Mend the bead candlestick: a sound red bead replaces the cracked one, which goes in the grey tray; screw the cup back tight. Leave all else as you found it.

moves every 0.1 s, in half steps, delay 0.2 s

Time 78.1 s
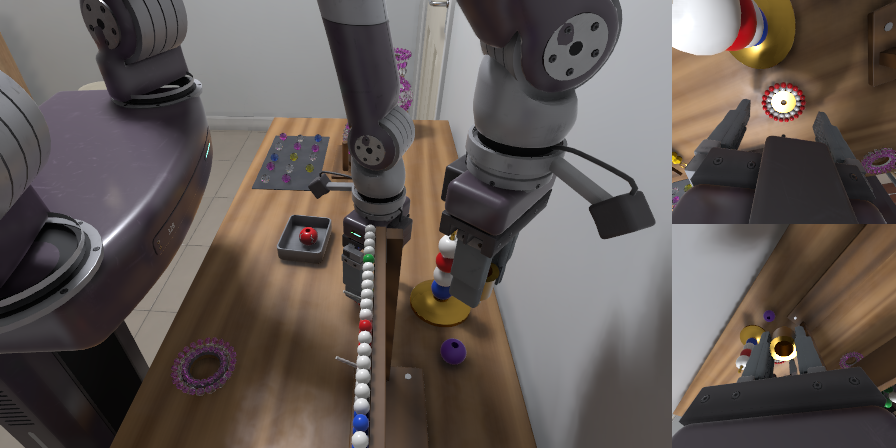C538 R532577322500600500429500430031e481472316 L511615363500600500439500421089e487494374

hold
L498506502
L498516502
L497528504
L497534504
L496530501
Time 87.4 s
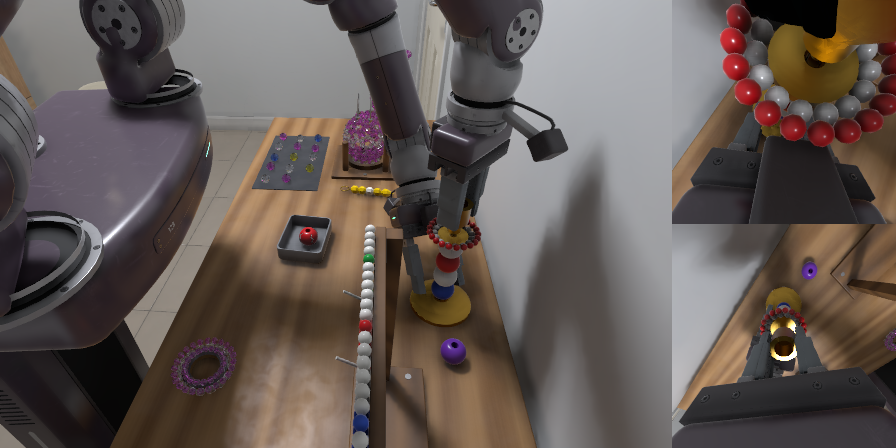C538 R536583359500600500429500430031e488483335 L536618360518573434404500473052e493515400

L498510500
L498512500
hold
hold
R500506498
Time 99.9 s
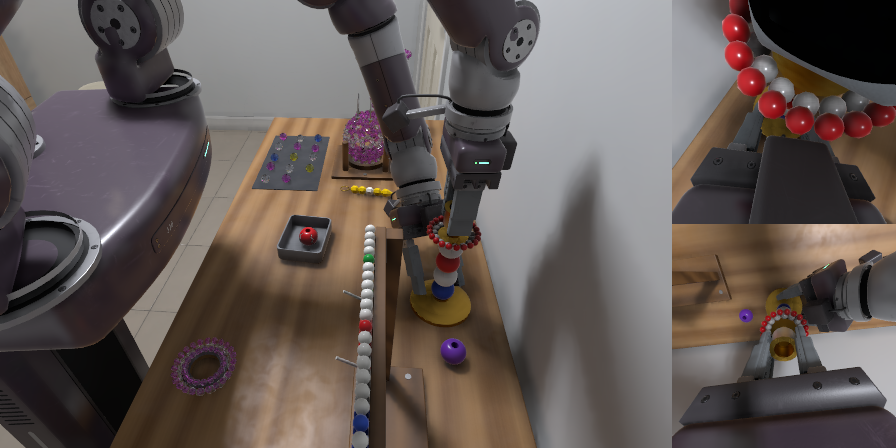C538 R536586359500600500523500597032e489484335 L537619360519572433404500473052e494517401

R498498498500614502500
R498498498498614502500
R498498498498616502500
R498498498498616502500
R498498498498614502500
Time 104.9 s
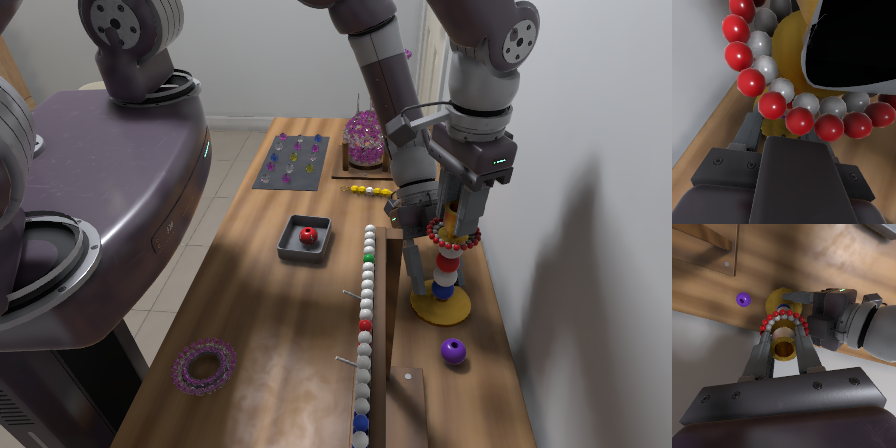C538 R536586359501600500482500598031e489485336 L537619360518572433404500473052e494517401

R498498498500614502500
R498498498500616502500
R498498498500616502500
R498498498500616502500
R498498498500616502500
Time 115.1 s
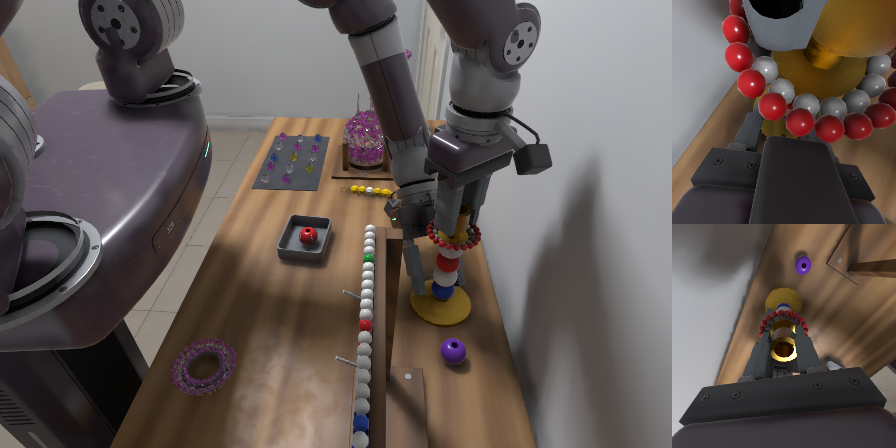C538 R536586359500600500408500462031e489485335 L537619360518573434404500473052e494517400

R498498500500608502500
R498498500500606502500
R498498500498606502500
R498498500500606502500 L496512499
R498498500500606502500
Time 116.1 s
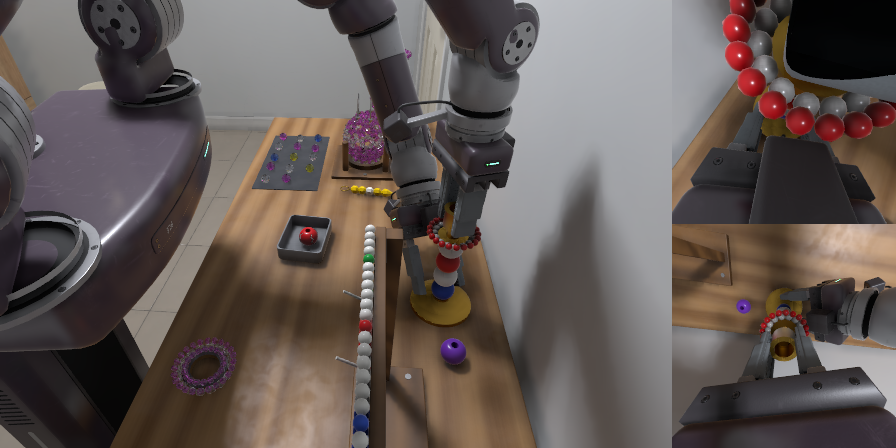C538 R536586359500600500497500600031e489485336 L537619360518572433404500473052e494517401

R498498498500606502500
R498498500500608502500
R498498500498604502500
R498498498498580502500
R500498500500464500500
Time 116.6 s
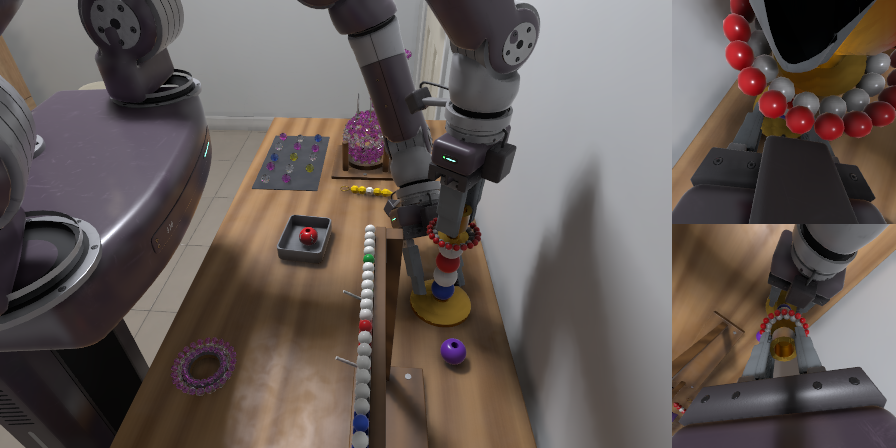C538 R536586359500600500580499560031e489485336 L537619360518572433404500473052e494517401

hold
hold
hold
hold
R498500500500514500500
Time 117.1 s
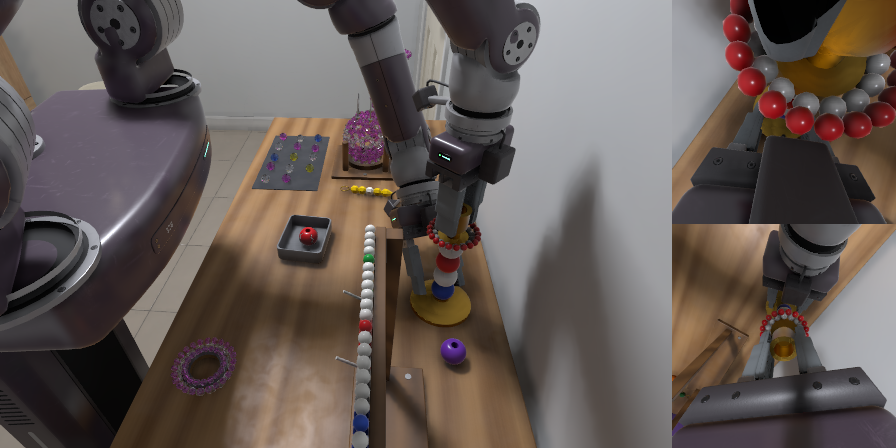C538 R536586359500600500576500565031e489485336 L537619360518572433404500473052e494517401

R498500500500528500500
R498500500500538500500
R500500498500540500500
R500500498500532500500
R498500498500522500500
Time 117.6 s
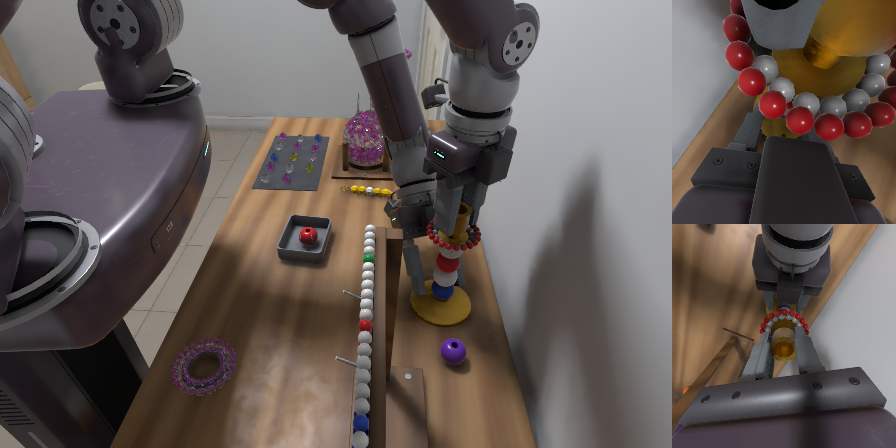C538 R536586359500600500588499547031e489485336 L537619360518572433404500473052e494517401

R498498500500518500500
R498500500500516500500
R498500500500516500500
R500500500500516500500 L496510497
R500500498500516500500
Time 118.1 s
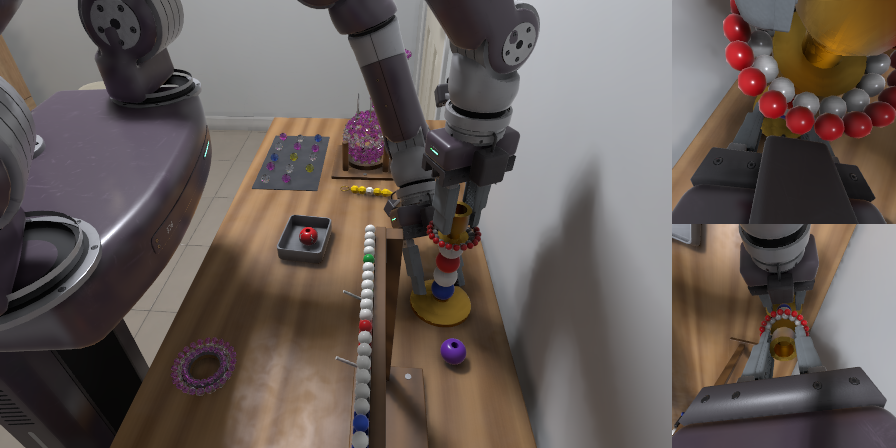C538 R536586359501600501594499534032e489485335 L537619360518572433404500473052e494517401

R500498498500516500500
R498498500500514500500
R498498500500514500500
R498498500500516500500
R500498500500514500500
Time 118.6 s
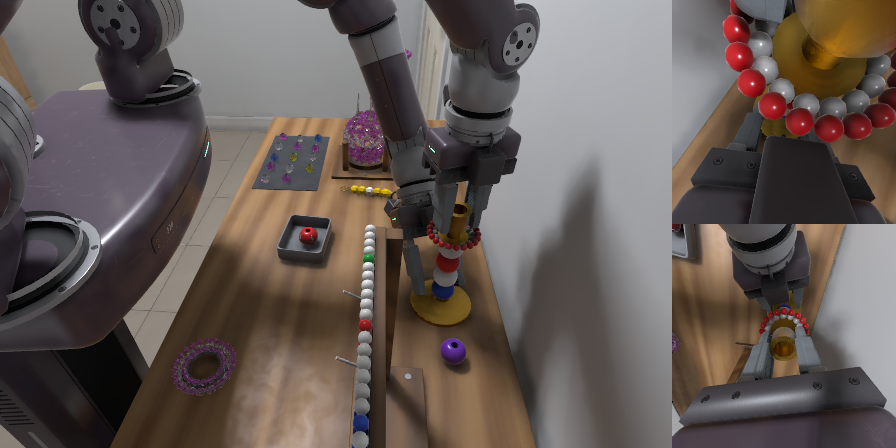C538 R536586359501600501597499522032e489485335 L537619360518573434404500473052e494517401

R500498498500510500500
hold
L496512499
hold
R498498498500504500500
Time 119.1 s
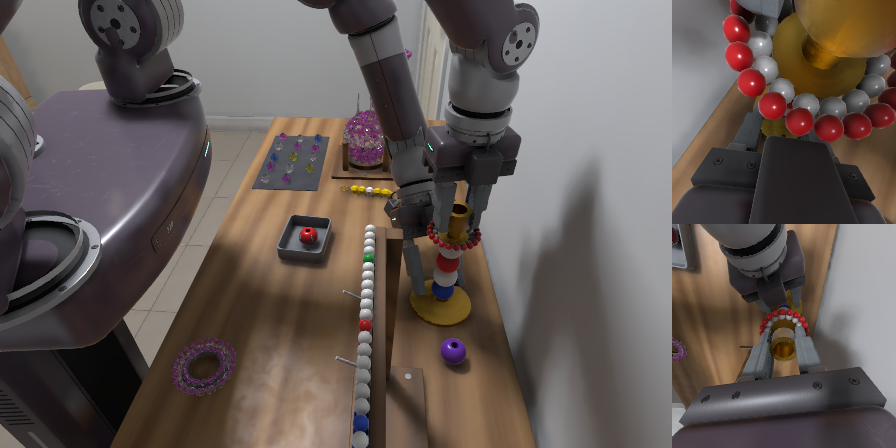C538 R536586359501600501599499516032e489485335 L537619360518572433404500473052e494517401

R498498498500516500500
R498498498500530500500
R498500500500538500500
R498500500500538502500
R500500500500526502500 L496510497
hold
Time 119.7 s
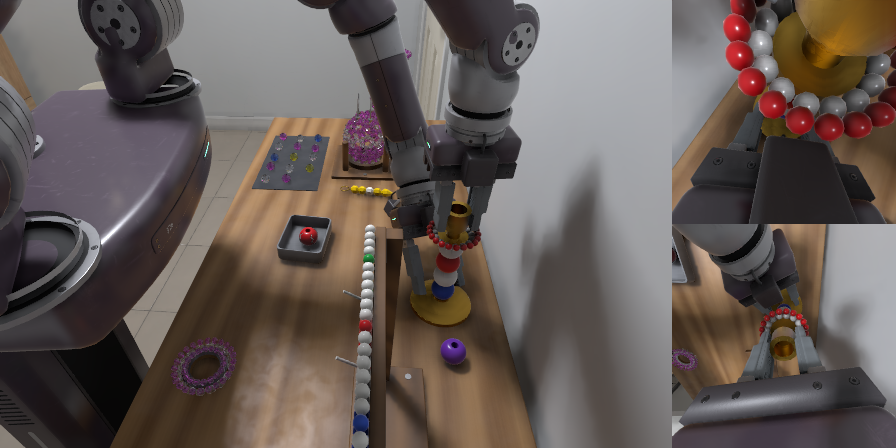C538 R536586359501600501600499496031e489485335 L537619360518572433404500473052e494517401

hold
R500498500498504500529 L496512497
hold
R498500500500502500500
R498500498
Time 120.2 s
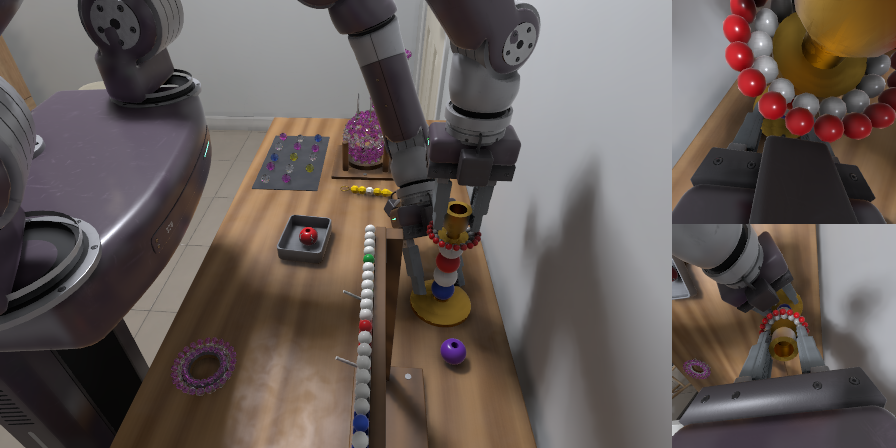C538 R536586359501600500599499488060e489485336 L537619360518572434404500473052e494517401

R498496498 L496510499
R500482498 L495500503
R500464498 L492486509
R497434493 L489464527508500501500
R493414482 L486446544512500502500
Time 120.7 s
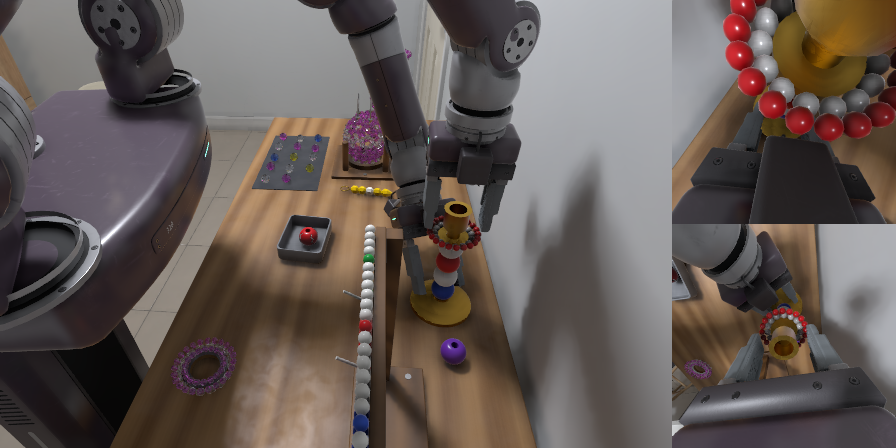C538 R537584359500600500599500487060e487483335 L536619361518573434404500473052e493515401

R489426449 L482436558515502505500
R487452414 L481434564517502505500
R488474396 L483436564519502505500
R488484398 L485440560517500505500
R490490421 L488454547513500504500
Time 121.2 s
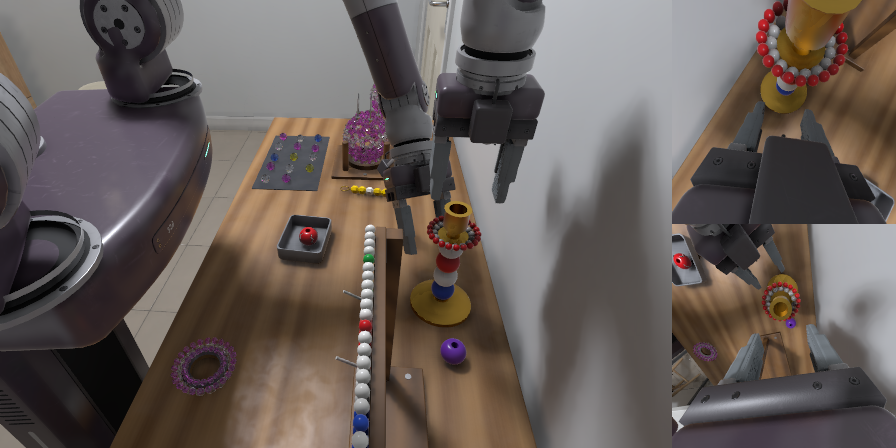C538 R535568347501600501599499487060e480472325 L532605374516580443404500474052e488497406

R491492446 L490470531509500504500
R495496473 L495484515
hold
R498500498
hold
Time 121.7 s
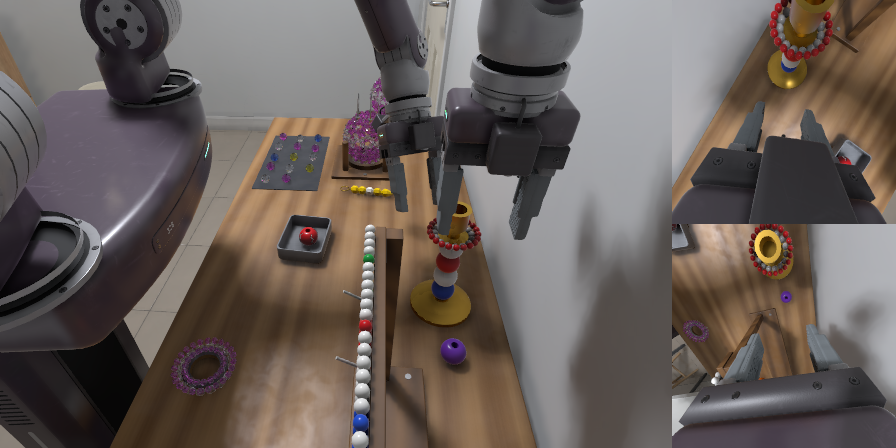C538 R533566332501600500599499488060e478469319 L530596383514586450404500474052e484490409

hold
hold
hold
hold
hold
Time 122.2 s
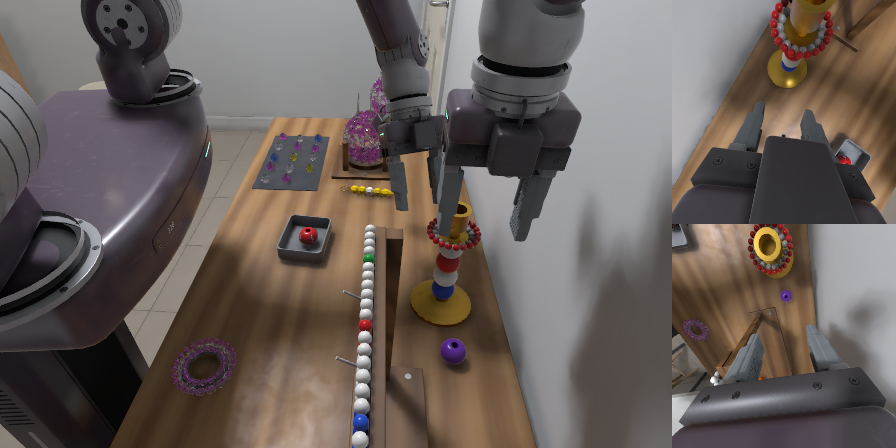C538 R533566331500600500599500488060e478469319 L530596383513586450404500474052e484490409

hold
hold
hold
hold
hold
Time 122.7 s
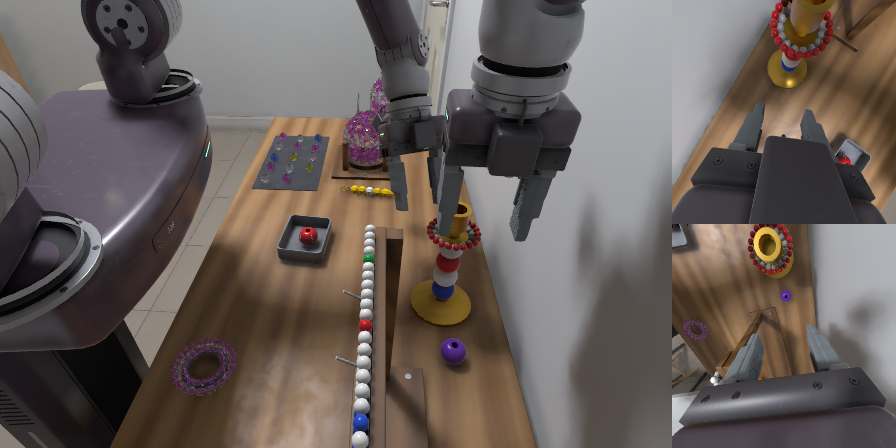C538 R533566331500600500599500488060e478469319 L530596383513586450404500474052e484490409

done
